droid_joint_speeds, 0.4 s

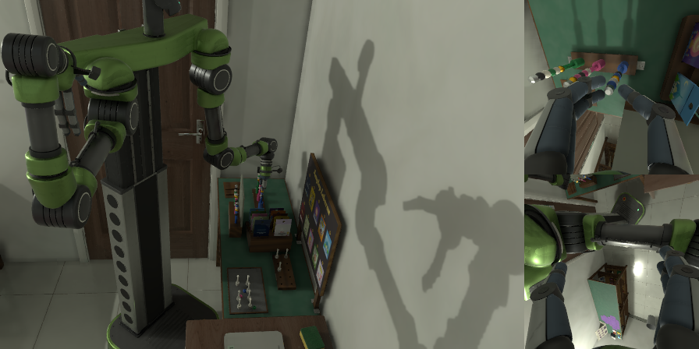R joints 58 78 109 4 108 -3, 188 -404 1703, -23 36 -90, 56 -71 -42, 126, tips 0 -75 146, 12 74 147, -12 74 147. L joints 83 3 80 18 -102 44, 139 601 890, -15 21 -97, 57 -78 -25, 18, tips 0 18 146, 12 -17 146, -12 -16 147. Torso joints 832. Base. Camera 1021 -940 2165, -42 71 -56, 83 55 9

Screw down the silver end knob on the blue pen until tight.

[0.00, 0.00, 0.00, 0.00, 0.00, 0.00, 0.00, 0.000, 0.000, 0.000, 0.000, 0.000, 0.000, 0.000, 0.000, 0.000, 0.00, -0.03, 0.04, 0.16, 0.86, 1.90, 0.86, 0.000, 0.000, 0.000, 0.000, 0.000, 0.000, 0.000, 0.000, 0.000, 0.000, 0.000, 0.000, 0.000]
